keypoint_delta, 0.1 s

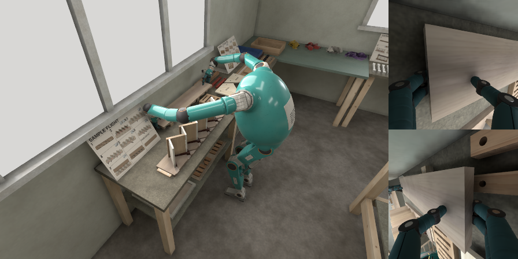R 85 996 1796, -39 72 -57, 40 69 60, 26, tips 0 -21 144, 12 23 147, -12 23 146. L -254 1021 1272, 23 86 46, 51 -51 69, 62, tips 0 42 144, 12 -39 146, -12 -36 146. Base. Camera 1064, 0 65 76, 100 1 0

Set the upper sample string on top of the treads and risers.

R498496497507514511496493494t500520493i500478491m500478491 L504497507488514483501494502t500491500i500507500m500507500 B500500500
